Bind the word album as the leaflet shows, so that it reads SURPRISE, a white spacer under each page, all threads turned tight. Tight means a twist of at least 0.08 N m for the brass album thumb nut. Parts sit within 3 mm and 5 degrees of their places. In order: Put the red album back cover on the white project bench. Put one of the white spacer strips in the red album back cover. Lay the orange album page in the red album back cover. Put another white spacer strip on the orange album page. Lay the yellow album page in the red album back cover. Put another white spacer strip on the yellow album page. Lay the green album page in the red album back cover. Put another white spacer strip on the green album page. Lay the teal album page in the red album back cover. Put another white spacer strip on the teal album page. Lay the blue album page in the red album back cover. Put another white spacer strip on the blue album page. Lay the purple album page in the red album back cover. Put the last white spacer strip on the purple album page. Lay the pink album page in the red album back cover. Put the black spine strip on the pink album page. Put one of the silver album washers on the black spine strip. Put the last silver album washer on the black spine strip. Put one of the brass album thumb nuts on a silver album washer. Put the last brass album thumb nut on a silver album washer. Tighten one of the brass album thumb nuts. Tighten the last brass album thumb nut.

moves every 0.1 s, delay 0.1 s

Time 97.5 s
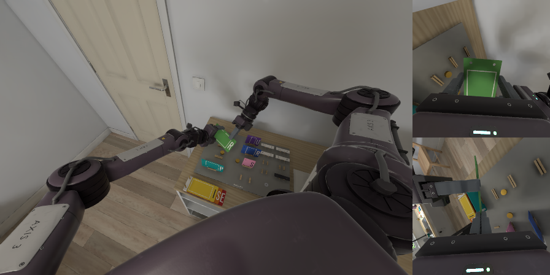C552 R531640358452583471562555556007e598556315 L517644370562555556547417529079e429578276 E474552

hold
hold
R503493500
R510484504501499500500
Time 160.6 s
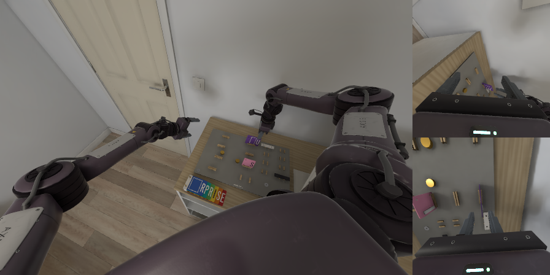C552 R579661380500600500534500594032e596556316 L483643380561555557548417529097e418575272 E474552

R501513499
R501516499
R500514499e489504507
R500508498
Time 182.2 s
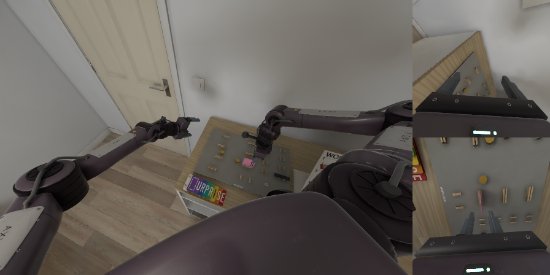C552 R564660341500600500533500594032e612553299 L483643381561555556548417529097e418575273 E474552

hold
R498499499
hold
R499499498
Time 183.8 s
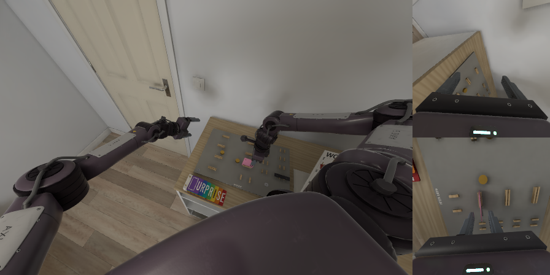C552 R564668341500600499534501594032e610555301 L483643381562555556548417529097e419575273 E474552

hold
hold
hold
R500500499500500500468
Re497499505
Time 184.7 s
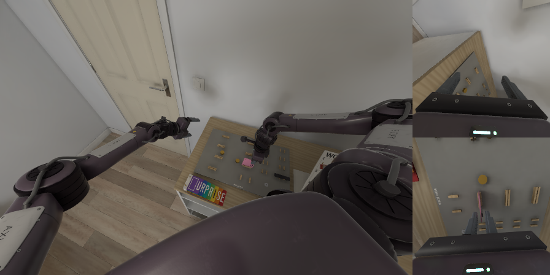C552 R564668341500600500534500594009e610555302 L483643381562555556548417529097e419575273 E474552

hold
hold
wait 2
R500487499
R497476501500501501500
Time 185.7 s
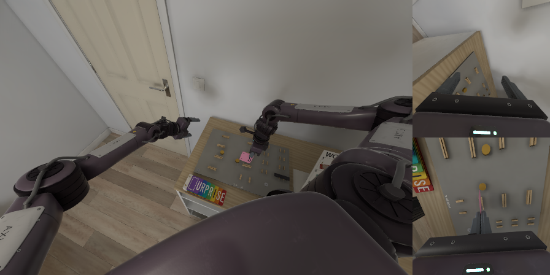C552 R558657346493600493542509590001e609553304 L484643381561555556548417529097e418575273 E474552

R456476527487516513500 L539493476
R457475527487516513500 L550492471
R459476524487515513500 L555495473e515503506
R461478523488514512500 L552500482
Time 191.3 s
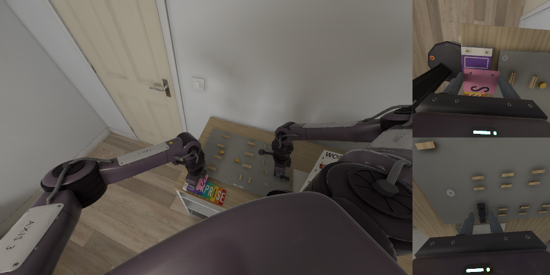C552 R597676328528596490534500594032e612555298 L488668314501600503536497593079e427576276 E474552

R499500498500500500500 L492504499
L497501498500500500500
L499500498
hold
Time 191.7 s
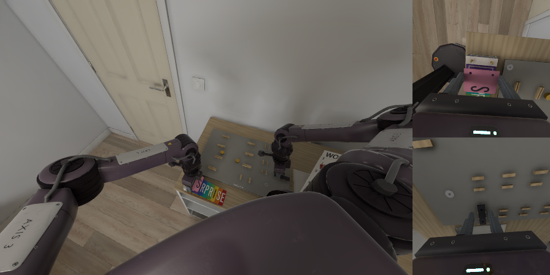C552 R598677328528595490534500594032e612555299 L484671314499600501535500594079e427575276 E474552

hold
hold
R499498499
hold
hold
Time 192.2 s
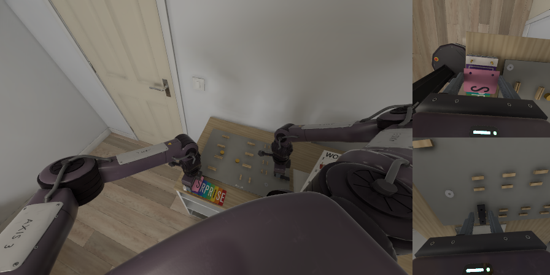C552 R598677328528595490534500594032e612555299 L484671314499600500535500594079e427575276 E474552

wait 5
R499498498
hold
hold
hold
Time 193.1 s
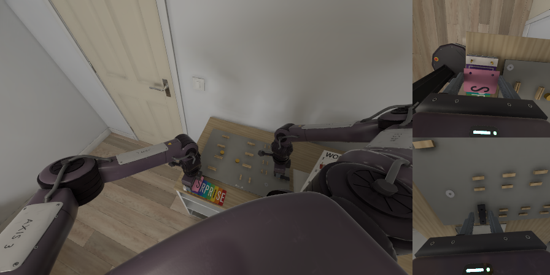C552 R598677328528595490534500594032e612555298 L484671314499600500535500594079e427575276 E474552

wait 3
R500506499 L493500501
R501513500 L487501503
R500514499 L486503503499500500500
R500512499e495506506 L489504502
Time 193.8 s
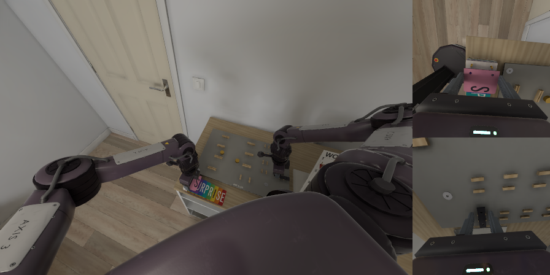C552 R598680329528595490534500594032e611556301 L480672315499600500535500594079e425575276 E474552

R500507499 L494503500
hold
hold
R500499498
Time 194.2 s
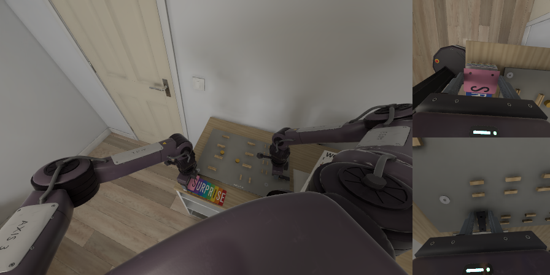C552 R598683328528595490534500594032e610557302 L479673315499600499535501594079e424575276 E474552

hold
hold
R500499499500499500468 L499502499501501500500
L499504499
L500505499
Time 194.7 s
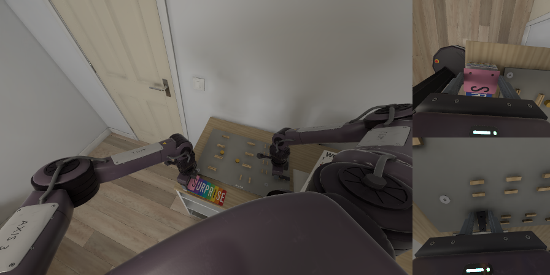C552 R598683328528595490533500594032e610557302 L478673316499600500535500594079e424575275 E474552

L500505499
L499506498
L499506498
L500504499
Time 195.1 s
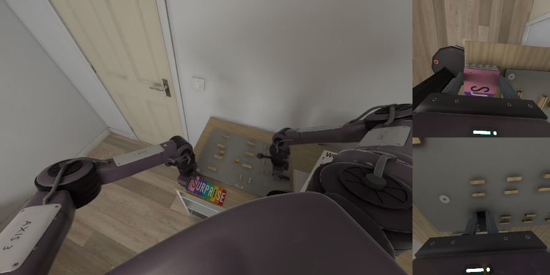C552 R598683328528595490533500594019e610557302 L478676316499600500536500593079e425576275 E474552

hold
hold
R493489498501498500500 L500500498500500500517
R484479496501495500500
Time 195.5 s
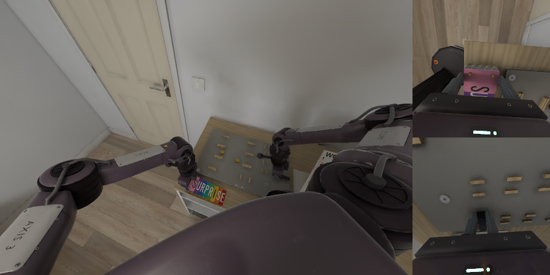C552 R598683328528595490533500594019e610557302 L478677316499600500536500593079e425577275 E474552

R465482492500488500500
R447489489499480500500 L499500498
R438492488500477499500
R436493487500476500500 L499499500
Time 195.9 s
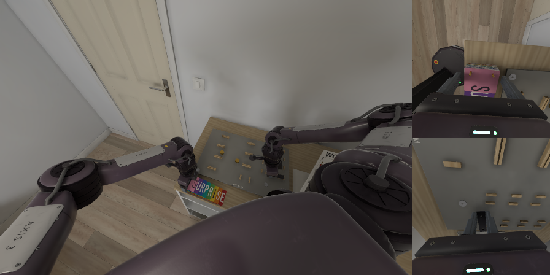C552 R583676326529596496515500599019e609557303 L478677316499600500536500593096e425577276 E474552

R436493487500476500500e464511535 L500497499
R437493487500477500500 L499494499
R437492488500477500500 L495485500500497500500
R436493487499476500500 L487477501500491499500
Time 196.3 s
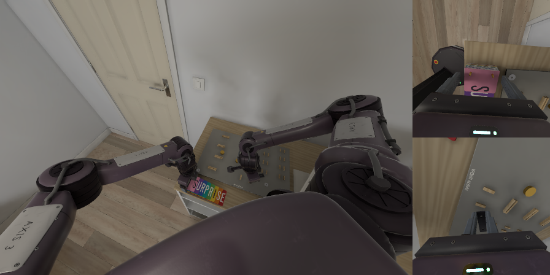C552 R556674320529595507479500598019e594562317 L478676316499600500536500593096e425576275 E474552

R435493486499476500500e436510529 L469477506501479499500
R434493485500477500500e424497528 L452481509500468500500
R434492486500477500500e418488521 L444483511500463500500e471485490
R435492487500476500500e421487510 L443483512500461500500e473482490
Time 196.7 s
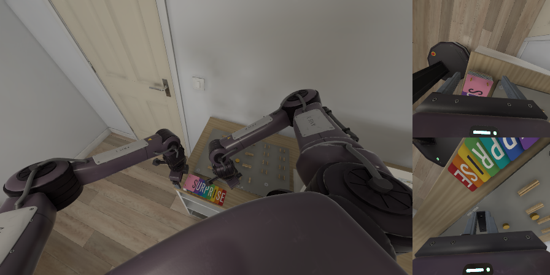C552 R527671315525596516446500584019e565565330 L466667318499600500506500600096e414573272 E474552

R436492487500476500500e425485501 L445482512500461500500e476488488
R437492486500476501500e432487493 L446483511500462500500e479488488
R438493486500477501500e443493488 L445483512500462500500e483485491
R442495487500479500500e449494485 L444483512500462500500e486489491
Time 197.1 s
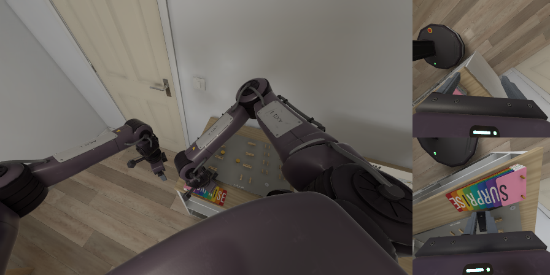C552 R500668309518595524419501559019e533559331 L442660324500600500449500586096e404566266 E474552

R459501491500485500500e461492486 L445484512500462500500e490487494
R477508495500491501500e477498490 L450487511500465500500e496482500
R491508498500496501500 L466497508500476500500e501490503
R498504499500498501500 L484508504500488501500
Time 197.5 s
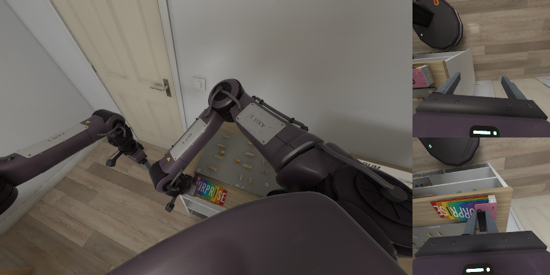C551 R482668305512595527407501538019e517557325 L418654330500600500410500545096e399559263 E474552

L495510501500495501500
L499505500
L500501499501499500500
hold
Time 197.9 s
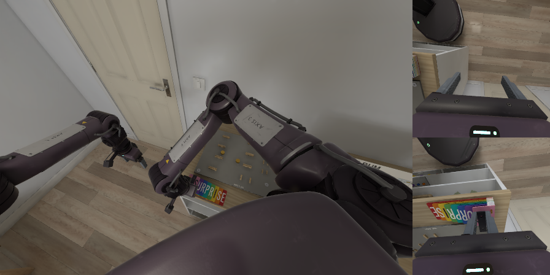C552 R480670305511596527407500536019e515558324 L412657331500600500406500534096e399560263 E474552

hold
hold
hold
hold
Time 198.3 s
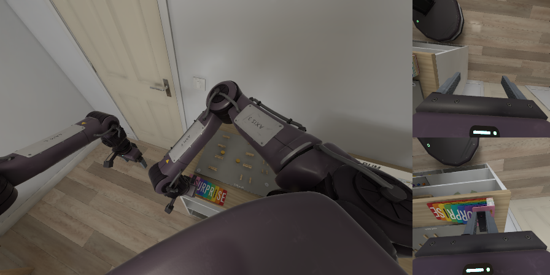C552 R480670305511596527407500536019e515558325 L412657331500600500406500533096e399560263 E474552

R502500500 L503499499
L503499498
R502500499 L503499498
hold
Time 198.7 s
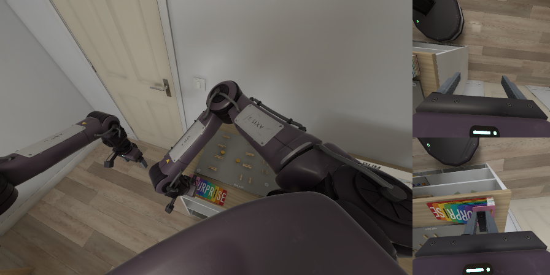C552 R481670305511596527407500536019e516558325 L413657331500600500406500533096e399561263 E474552

hold
L501499499
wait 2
R495501505
R488502509
R487504509
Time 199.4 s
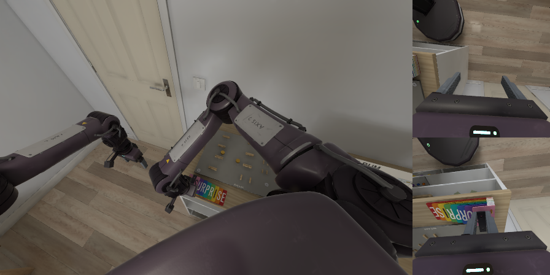C552 R480670306511596528407500536019e515558325 L413657331500600500406500533096e399561263 E474552

R489505508500500500500
R494504505
hold
hold
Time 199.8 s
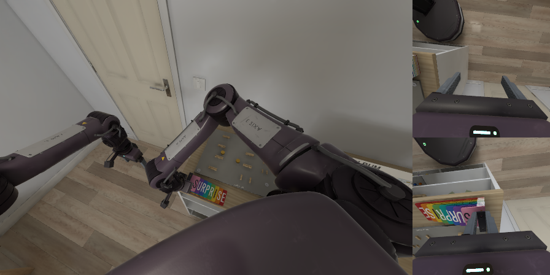C552 R475672310511596527407501536019e514560323 L413657331500600500406500533096e399561263 E474552

hold
R502502499
R501505499
R501508499500499500500
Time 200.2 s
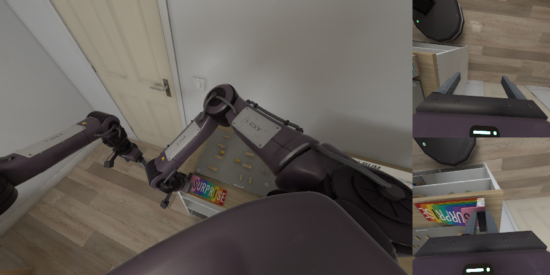C552 R475673310511596527407501536019e513560323 L413657331500600500406500533096e399561263 E474552

R501508499
R501504499
hold
hold
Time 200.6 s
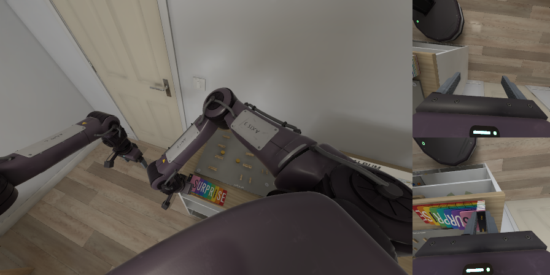C552 R475676309511596527406501535019e513562323 L413657331500600500406500533096e399561263 E474552

R501500500500500500514
hold
hold
hold
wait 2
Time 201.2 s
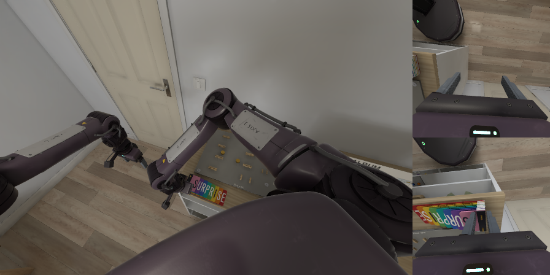C552 R475676310511596527406501535032e513562323 L413657331500600500406500533096e399561263 E474552

R502493499
R502482499
R506476508497503502500
R515477523493507504500
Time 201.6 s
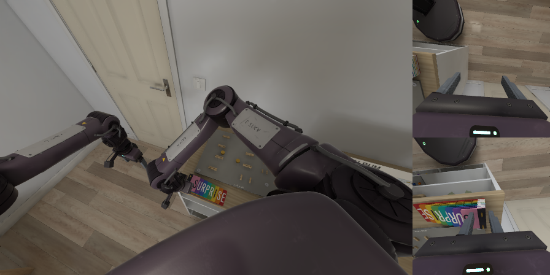C552 R475672310511596527406501535033e514560323 L413657331500600500406500533096e399561263 E474552

R522486536490510505500
R526499542488512506500e554491516
R525512542488513507500
R522522537489511507500e543515505
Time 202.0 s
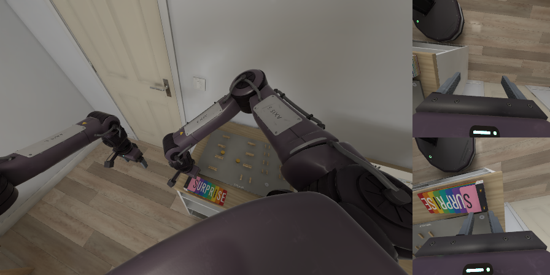C552 R483667324507599512412500548033e534553332 L413657331500600500406500533096e399561263 E474552

R516525525493508505500e528523501
R508521512497504503500e512520498
R503515503499501501500
R500508499
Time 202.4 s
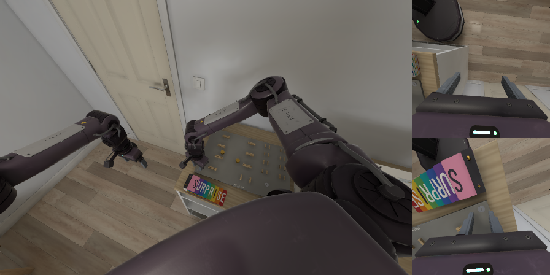C552 R489677335500600500419500559033e547560332 L413657331500600500406500533096e398560262 E474552

R500503498
R500500500
hold
hold
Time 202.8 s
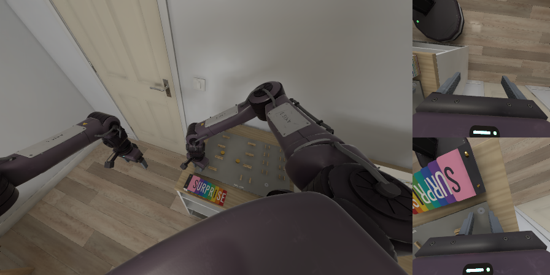C552 R490680336500600500419500559033e547563332 L413658331500600500406500533096e399561263 E474552

hold
hold
hold
R499498498
hold
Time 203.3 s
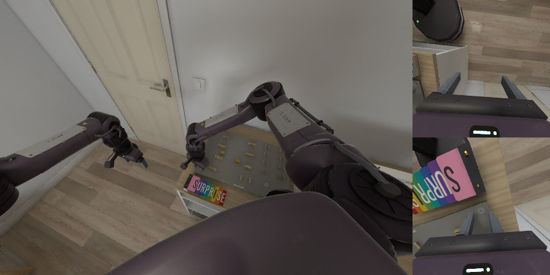C552 R489680336500600500419500559033e547563332 L413658331500600500406500533096e398561263 E474552

hold
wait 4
R501507499
R501513499
R501515498
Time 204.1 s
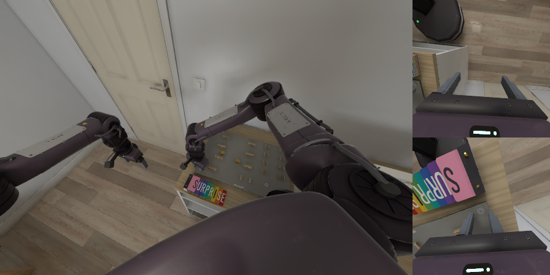C552 R489681336500600500419500559033e546563332 L413658331500600500406500533096e398561263 E474552

R501513499500501501500
R501507499
hold
hold
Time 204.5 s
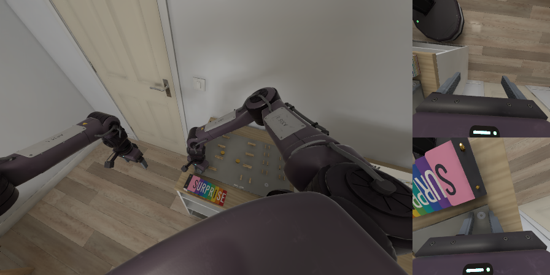C552 R490686335500600500420500559033e546567331 L413658331500600500406500533096e399561263 E474552

hold
R500500499500500500483
hold
hold
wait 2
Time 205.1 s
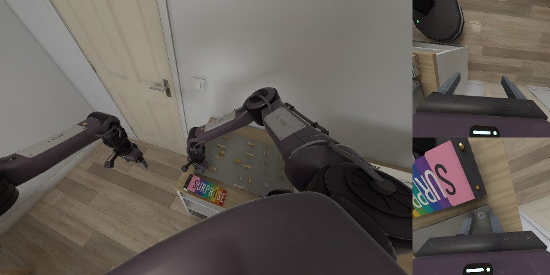C552 R489686336500600500420500559029e545567332 L413658331500600500406500533096e398561263 E474552

R501500499
hold
hold
R500487498
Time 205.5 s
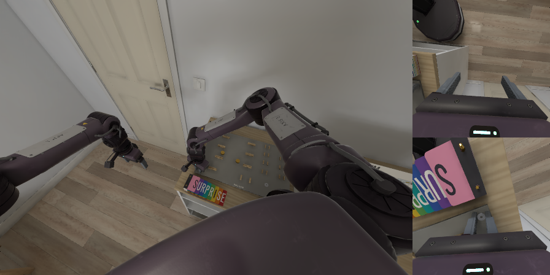C552 R489686336500600500420500559018e545567331 L413658331500600500406500533096e399561263 E474552

R499473496500498500500
R492461487500494500500
R484457475500489500500e490477503
R476466465500485499500e478481501
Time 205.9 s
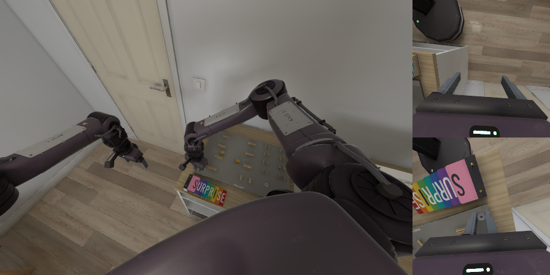C552 R487673331499600500416500554018e547561332 L413658331500600500406500533096e398561263 E474551

R473481460500483499500e470493498
R480500471500488500500e476503497
R491513486500494500500
R499512496
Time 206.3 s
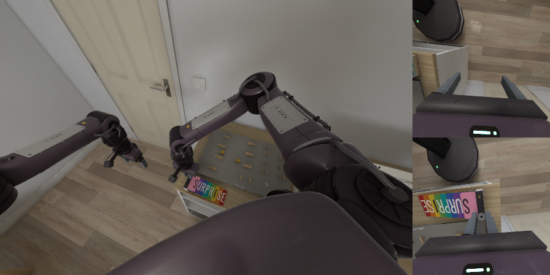C551 R478668319500600500407500536018e539556333 L413657331500600500406500533096e399560263 E474552

R501506499
hold
R501500498
hold
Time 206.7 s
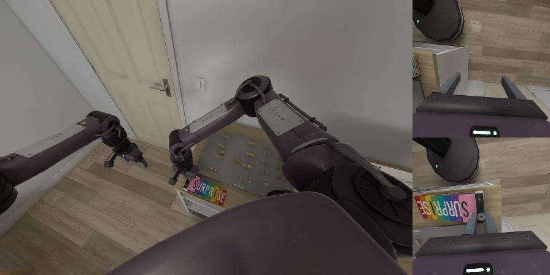C552 R477670318500600500407500535018e536558332 L413657331500600500406500533096e398560263 E474552

hold
hold
hold
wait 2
R503500504
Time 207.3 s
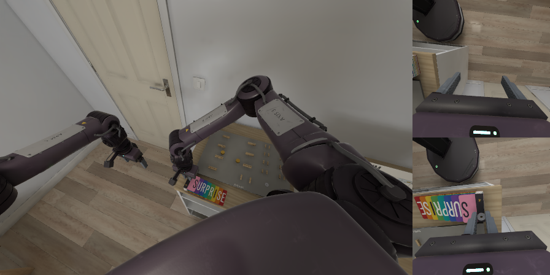C552 R477670318500600500407500536018e536558332 L413657331500600500406500533096e398560263 E474552

R505502507
R505503507
R503503504
R502502502
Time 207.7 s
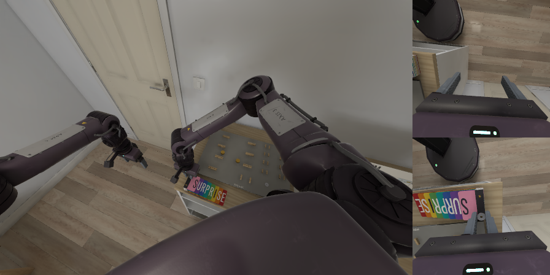C552 R479671320500600500407500536018e538558332 L413657331500600500406500533096e398560263 E474552

R502502501
hold
hold
hold
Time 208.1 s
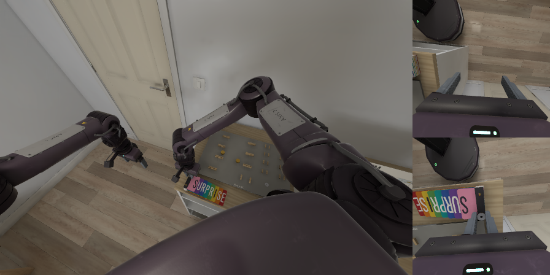C552 R479672321500600500407500536018e538559332 L413657331500600500406500533096e398560263 E474552

R500501499
R500504499
R501505499
R501505499
R500504499
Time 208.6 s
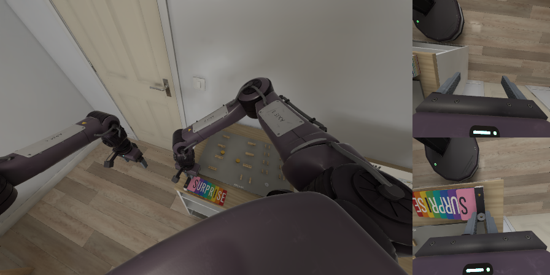C552 R479674322500600500407500536018e538560332 L413657331500600500406500533096e398560263 E474552

R500504499
hold
hold
hold
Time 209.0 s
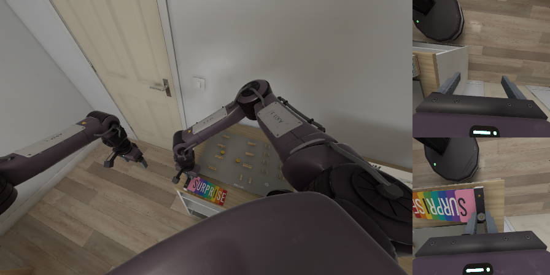C552 R479676321500600500407500536018e537561332 L413657331500600500406500533096e398560263 E474552

R501500499500500500515
hold
hold
hold
hold
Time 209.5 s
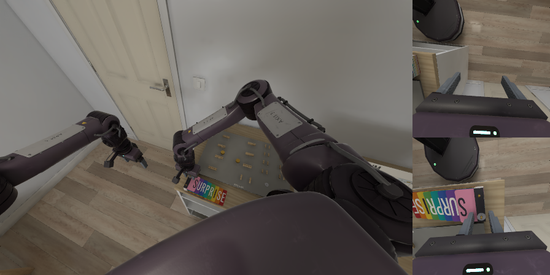C552 R479676321500600500407500536033e537561332 L413657331500600500406500533096e398560263 E474552

hold
R501492499
R501480499
R512477499
R533484497
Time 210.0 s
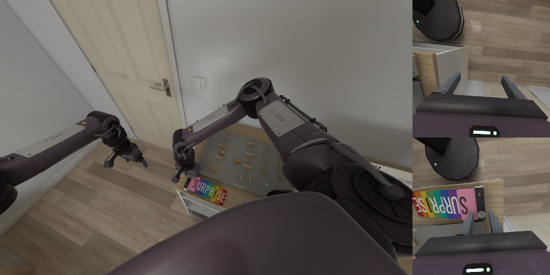C552 R479672321500600500407500536033e538559332 L413657331500600500406500533096e398560263 E474552

R550492496e544488503
R558498495e553499498
R560502495e557504493
R560504495e560506487
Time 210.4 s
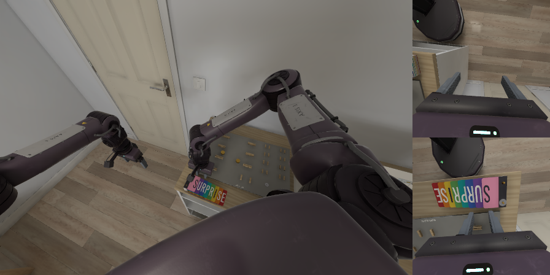C552 R498668320500600500407500536033e557555333 L413657331500600500406500533096e398560263 E474551

R559503495e560504481
R558503494e562507473
R558503495e559504467
R559503495e556502460
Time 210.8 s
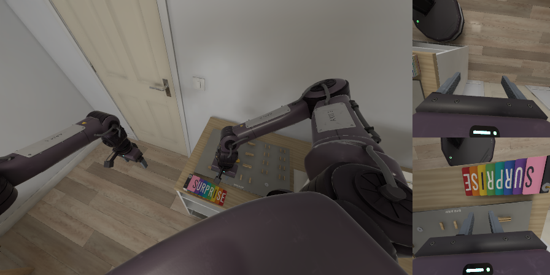C552 R524669319500600500407500535033e585557324 L413657331500600500406500533096e398560263 E474551

R559503495
R560503495
R558503495
R557503495
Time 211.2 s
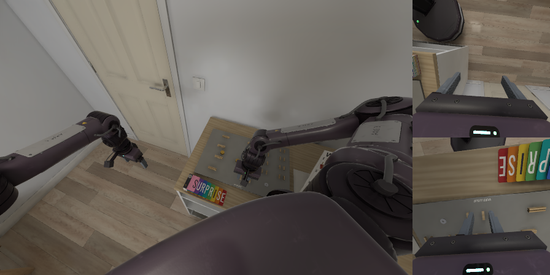C552 R550671317500600500407500536033e608556305 L413657331500600500406500533096e398561263 E474552

R557503495
R555505495
R542509496
R522514498
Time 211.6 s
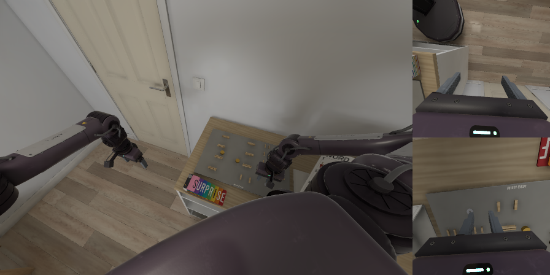C552 R575673316500600500407500536033e620551285 L412657331500600500406500533096e398561263 E474552

R508514499
R501508499
R500503499
hold
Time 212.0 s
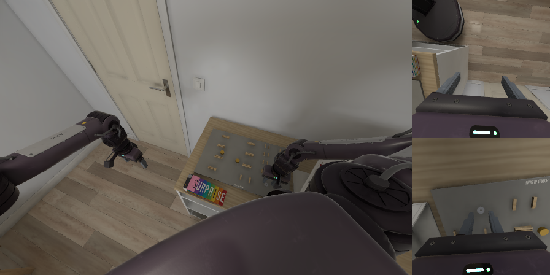C552 R581679316500600500407500535033e619551285 L412657331500600500406500533096e398561263 E474552

hold
hold
hold
R499499499
